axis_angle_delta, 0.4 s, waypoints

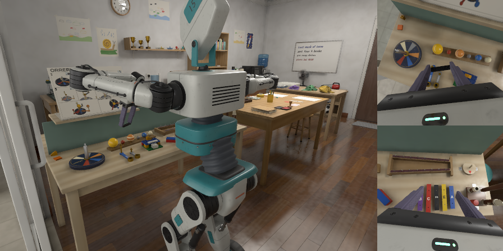R 420 -386 180, 49 -8 -87, -15 -99 0, 106. L 474 199 175, 33 17 -93, 45 -89 0, 63. Base. Camera -613 667 517, 73 -62 -30, -65 -76 0

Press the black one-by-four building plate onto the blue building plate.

right position: 0.0 0.0 0.0; rotation: 0.89 -0.09 0.45 0.1
left position: -1.1 -9.3 -2.1; rotation: -0.02 0.00 -1.00 19.1; gripper: 5.3
base: 0.0 0.0 0.0
